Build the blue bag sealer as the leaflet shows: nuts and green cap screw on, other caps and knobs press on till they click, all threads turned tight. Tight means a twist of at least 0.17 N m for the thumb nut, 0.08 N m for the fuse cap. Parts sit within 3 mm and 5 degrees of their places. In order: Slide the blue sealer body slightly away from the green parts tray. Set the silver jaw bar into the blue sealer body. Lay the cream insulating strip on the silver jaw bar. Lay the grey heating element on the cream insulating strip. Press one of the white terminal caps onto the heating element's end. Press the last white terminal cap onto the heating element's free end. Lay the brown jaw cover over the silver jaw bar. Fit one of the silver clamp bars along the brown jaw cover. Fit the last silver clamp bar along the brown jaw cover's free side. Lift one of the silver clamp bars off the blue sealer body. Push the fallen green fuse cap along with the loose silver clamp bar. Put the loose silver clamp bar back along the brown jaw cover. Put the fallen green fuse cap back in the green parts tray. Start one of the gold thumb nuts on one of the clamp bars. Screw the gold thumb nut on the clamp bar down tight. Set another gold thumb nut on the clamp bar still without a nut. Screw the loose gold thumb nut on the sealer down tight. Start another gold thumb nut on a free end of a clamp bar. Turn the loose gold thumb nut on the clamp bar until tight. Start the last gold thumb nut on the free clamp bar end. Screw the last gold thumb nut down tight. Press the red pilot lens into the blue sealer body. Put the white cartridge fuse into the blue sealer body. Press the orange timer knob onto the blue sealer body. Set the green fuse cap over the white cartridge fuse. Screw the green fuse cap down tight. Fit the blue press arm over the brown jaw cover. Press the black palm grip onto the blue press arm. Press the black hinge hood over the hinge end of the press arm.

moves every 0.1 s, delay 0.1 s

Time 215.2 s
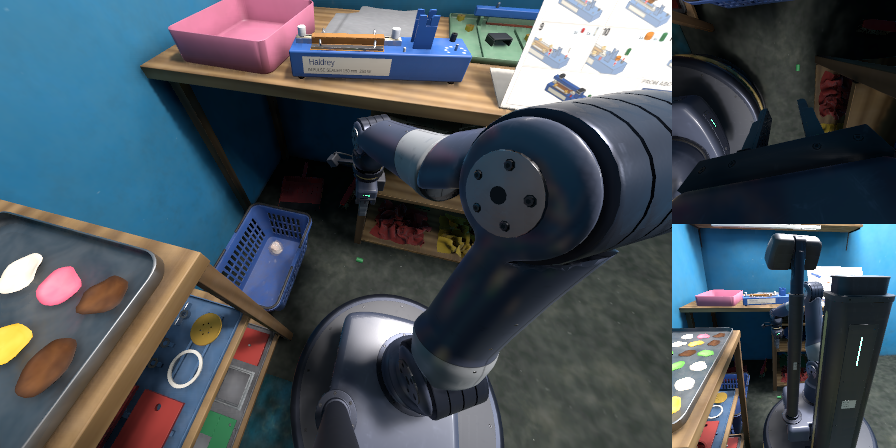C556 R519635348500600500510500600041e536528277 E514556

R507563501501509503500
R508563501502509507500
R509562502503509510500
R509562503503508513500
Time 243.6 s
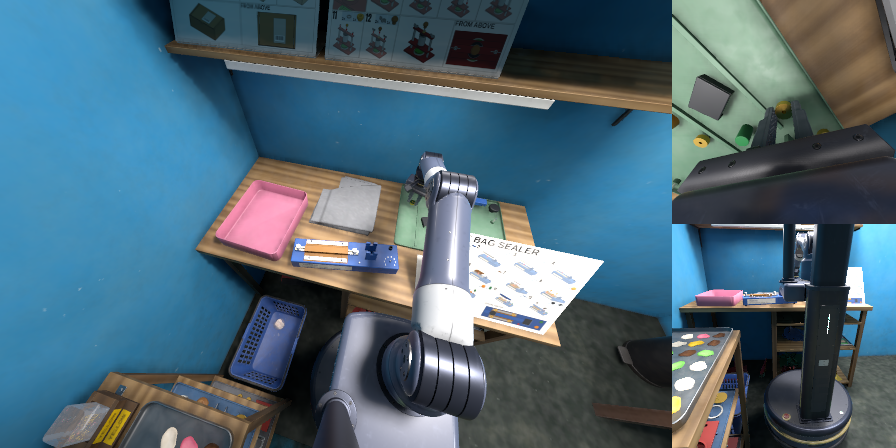C556 R584695410500600501413499549024e566594339 E514556

R457489472500453499500
R456490471499452500500
R456491470499452500500
R456491470499452500500
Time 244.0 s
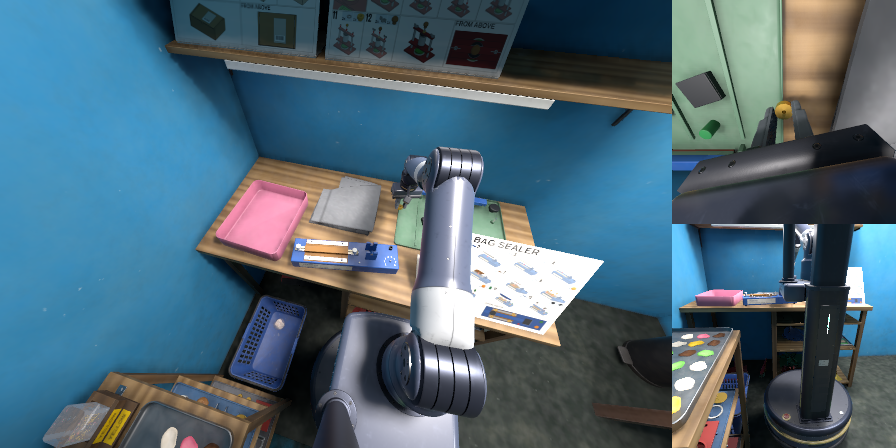C556 R565691398500600500402500480024e556576335 E514556

R456491470499452500500
R456491471500452500500
R456491471500452500500
R456491470500452500500
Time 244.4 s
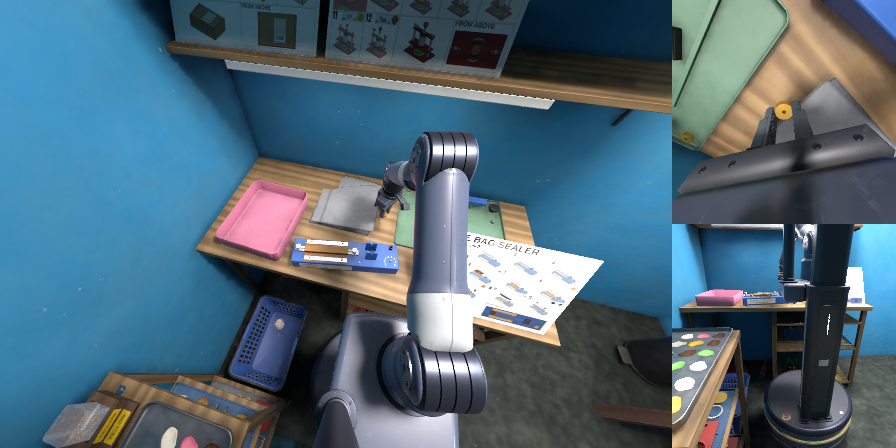C556 R546687386500600500440500420023e545565330 E514556

R456491471499452500500
R456491471499451500500
R456491470500451500500
R456491470500452500500
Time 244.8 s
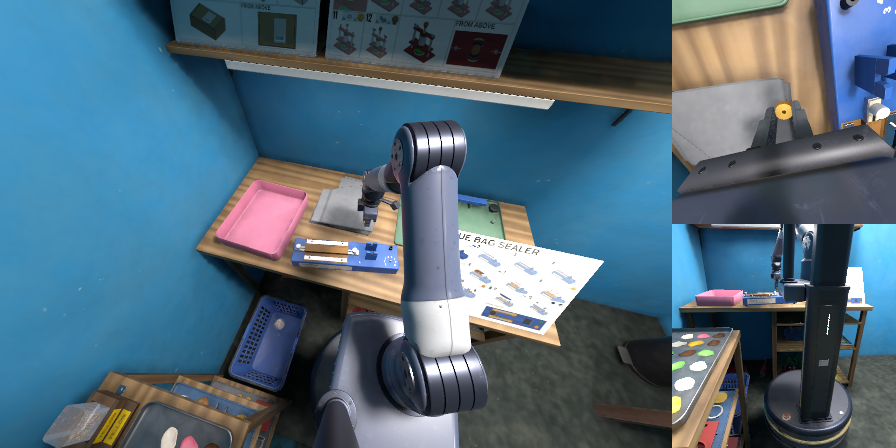C556 R527684373500600500508500400023e534557323 E514556

R456491470500452500500
R457491470500452500500
R457491471500452501500
R456491471499452500500
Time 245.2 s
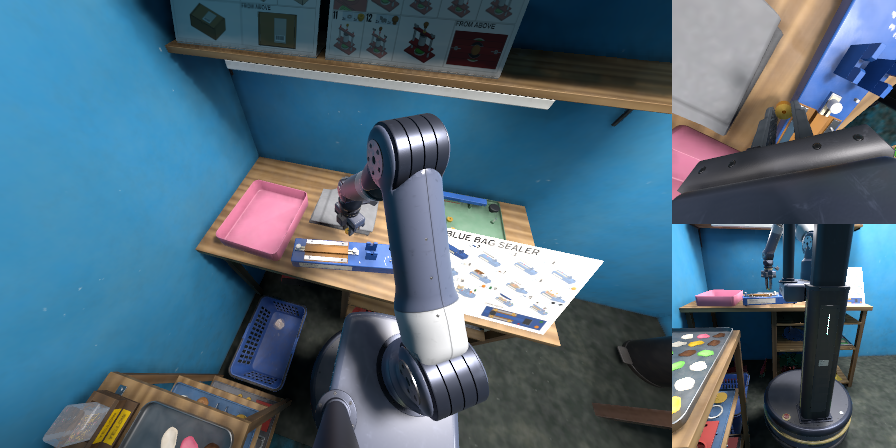C556 R508680361500600500572500431023e523551316 E514556

R456491470499452500500
R456491470500451500500
R458492471500452501500
R460494472500456500500
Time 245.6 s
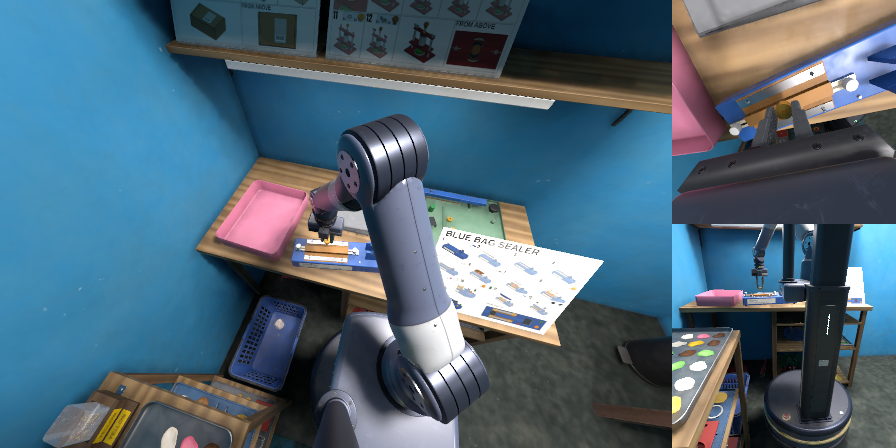C556 R489677349501600500600499497023e512548308 E514556

R466499476500462500500
R473504481500469501500
R483509489499481501500
R492511495500493500500
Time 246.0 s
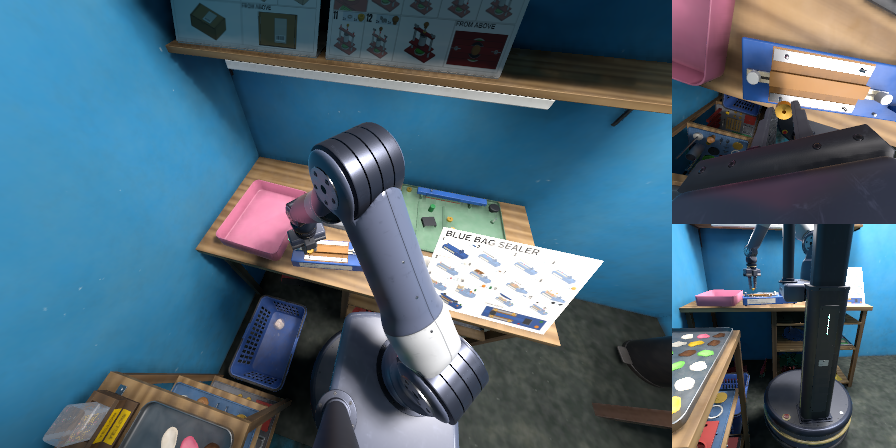C556 R477678341500600500591500541023e505549304 E514556

R499508498500499500500
hold
hold
hold
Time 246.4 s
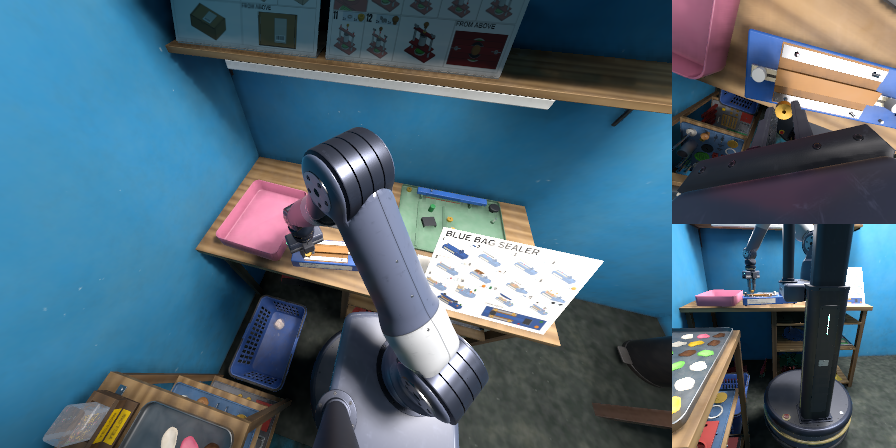C556 R476680341500600500591500542023e504550305 E514556

hold
hold
hold
R501500500
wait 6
R501503499
R502506500
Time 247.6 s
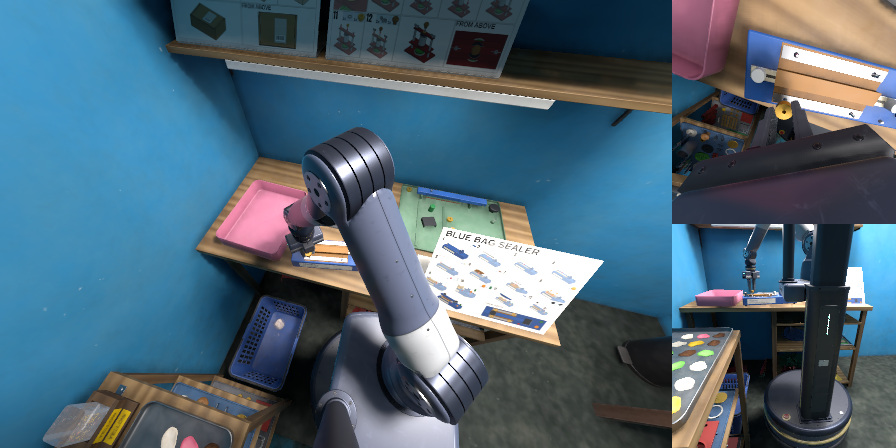C556 R476681341500600500591500542023e504551305 E514556

R503507500
R502505500
R501504500
R501503500
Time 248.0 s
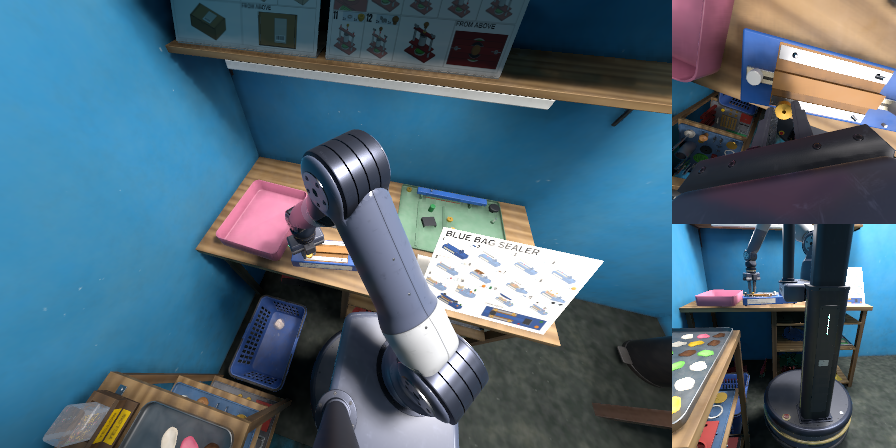C556 R477684341500600500591500542023e503553307 E514556

R501504499
R501504499
R501503499
hold
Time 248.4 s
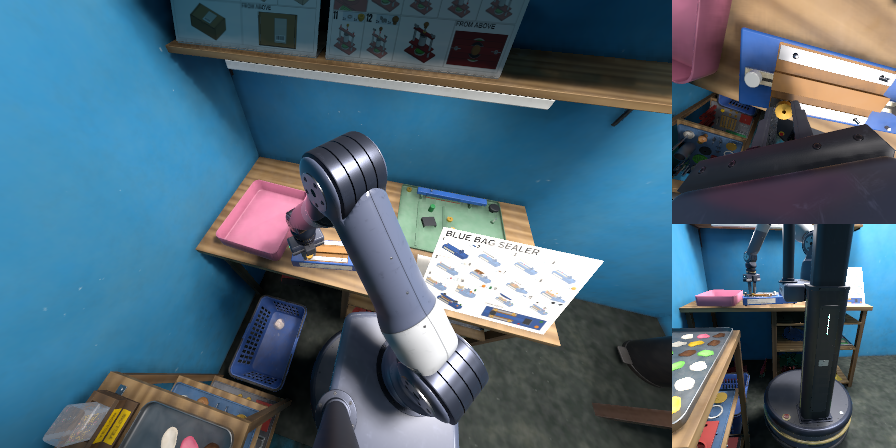C556 R477686341500600500591500542023e503554307 E514556

hold
R501502499
R501504500500504500500
R501503500500525501500
R501502500500547501500
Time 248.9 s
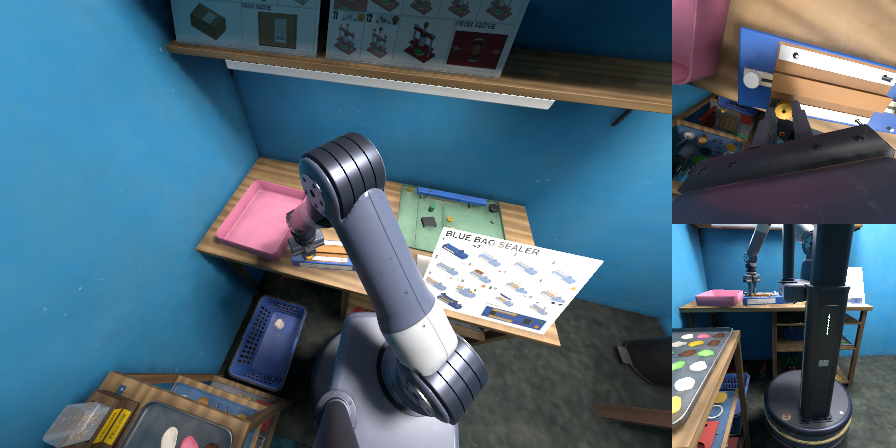C556 R477686341500600500593500536023e502554308 E514556

R501502499500558500500
R501502499500561500500
R501502499500561500500
R501502499500560500500
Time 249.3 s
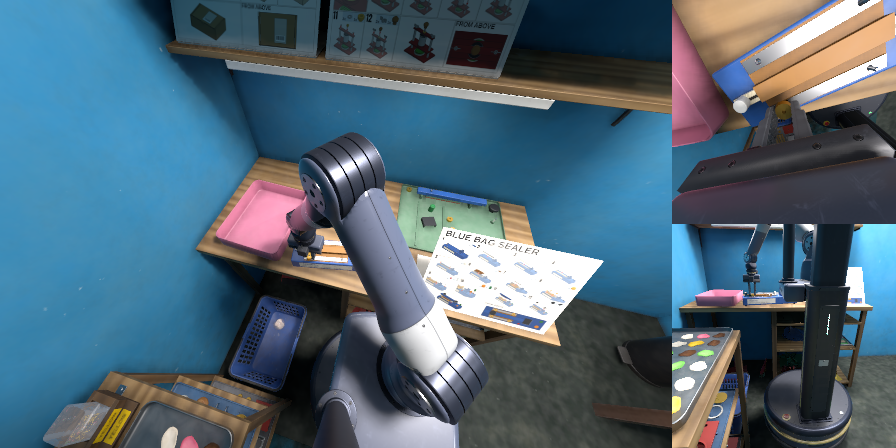C556 R477687341500600500589500454022e502554308 E514556

R501501500500561501500
R501501500500561501500
R501501500500561501500
R501501500500561501500
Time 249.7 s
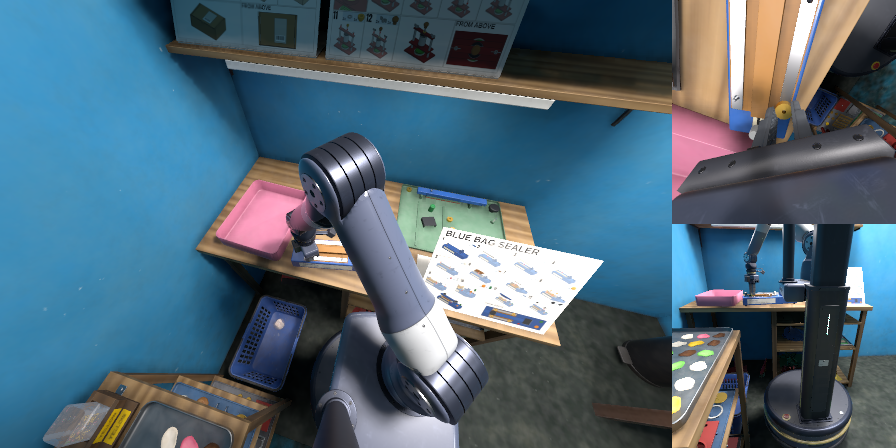C556 R477687341500600500519500402022e502554308 E514556

R501501500500561501500
R501501500500561501500
R501501500500561501500
R501501500500561501500
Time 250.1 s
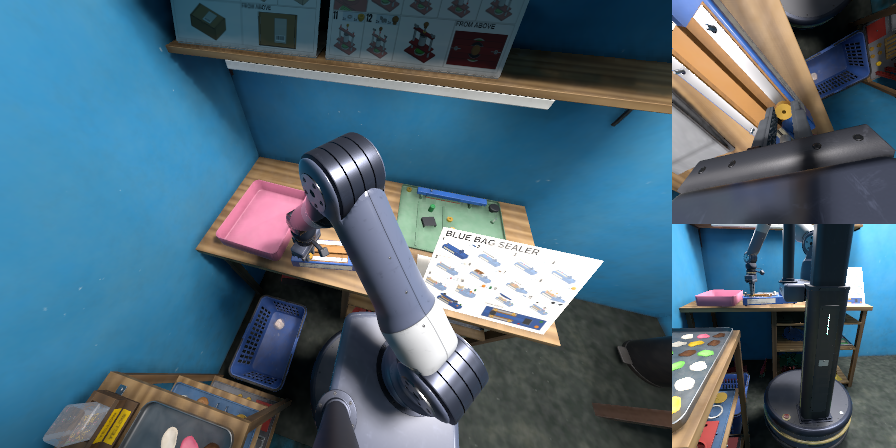C556 R477687341500600500436500423022e502554308 E514556

R501501500500561500500
R501501500499561501500
R501501500500561501500
R501501500500561501500
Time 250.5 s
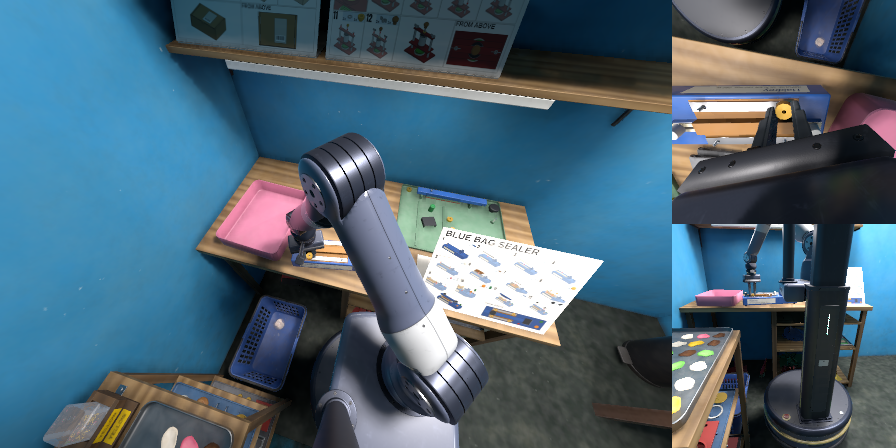C556 R477687341500600500400500503022e502554308 E514556

R501501500500561501500
R501501500500561501500
R501501500500561501500
R501501500500560501500
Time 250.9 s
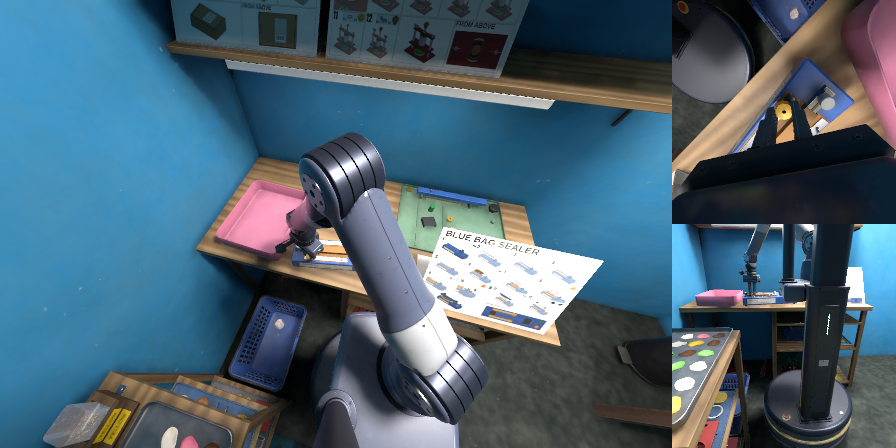C556 R477687341500600500440500580022e502554308 E514556

R501501500500561501500
R501501500500561500500
R501501500500561500500
R501501500500556501500
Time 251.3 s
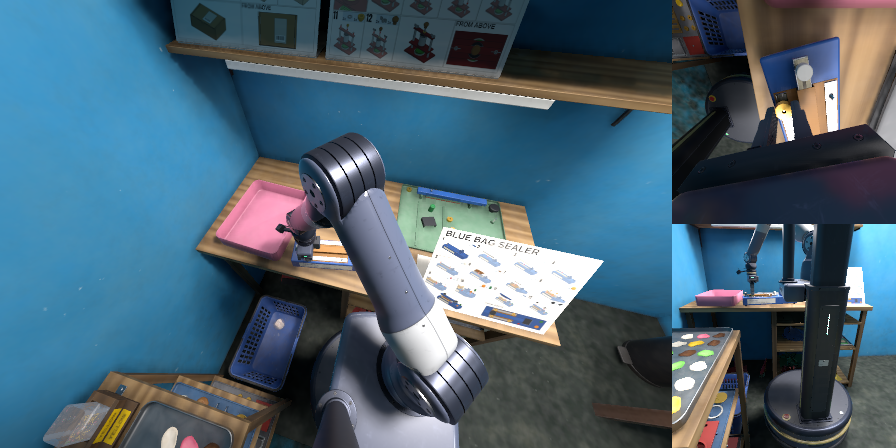C556 R477687341500600500524500597022e502554308 E514556

R501501500500537501500
R501501500500514500500
hold
hold
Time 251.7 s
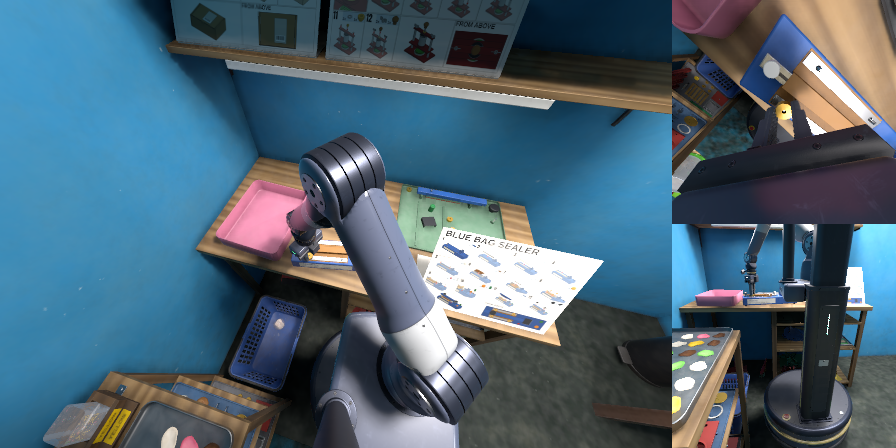C556 R477687341500600500563500578022e502554308 E514556

R501501500500475500510
R501501500500450500508
R501501499500440500500
R501499499501440500500
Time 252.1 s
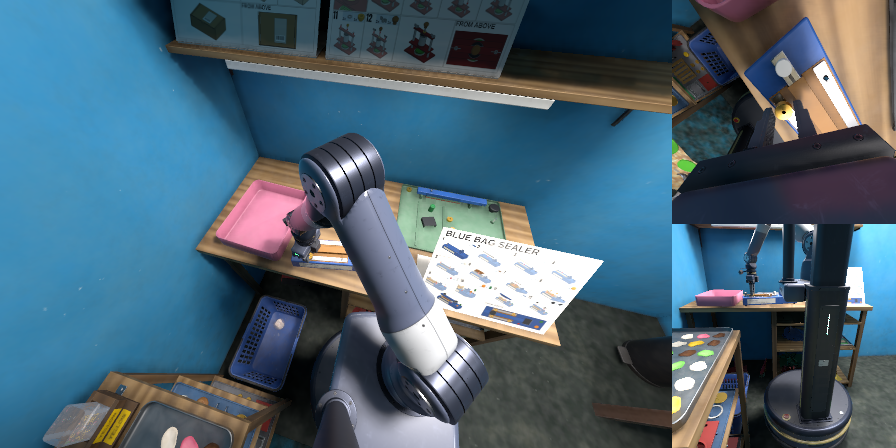C556 R477687341500600500521500598030e502555308 E514556

R501499499501441500500
R501499500500440500500
R501499500500440500500
R500499499500440500500
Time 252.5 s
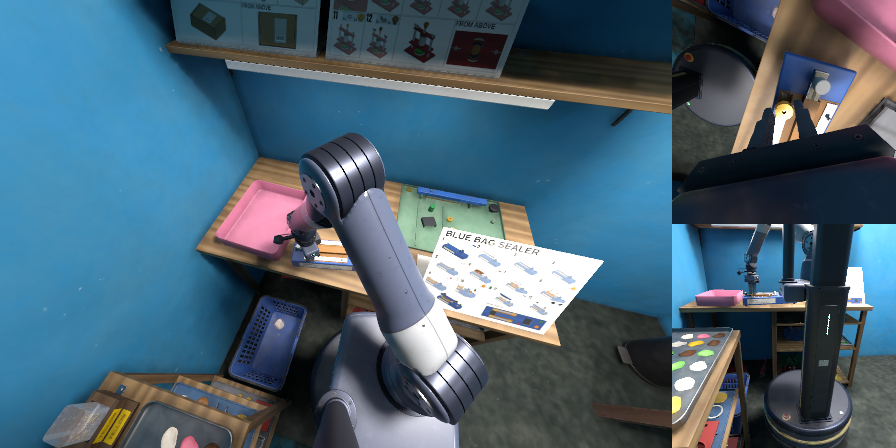C556 R477687341500600500437500578030e502554308 E514556

R500500499501440499500
R501500499501439499500
R501499499500440500500
R501499500500440500500
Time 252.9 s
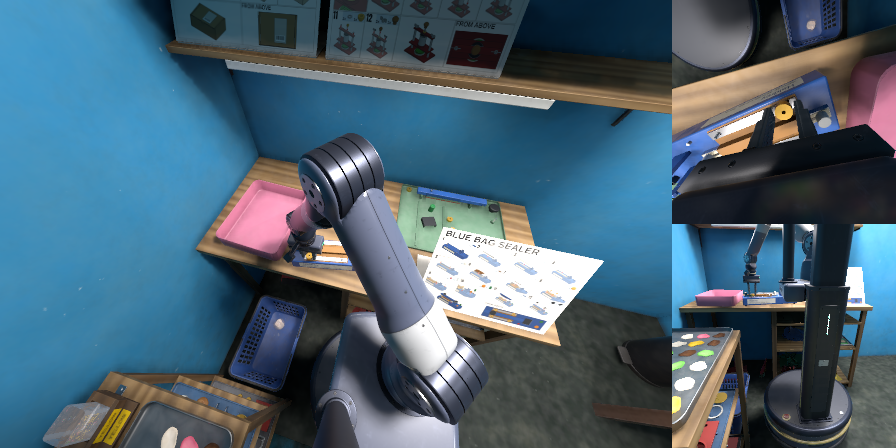C556 R477687341500600500400500499030e502554308 E514556

R501499500500440500500
R501500499500440499500
R501500499500440500500
R500499499500440500500
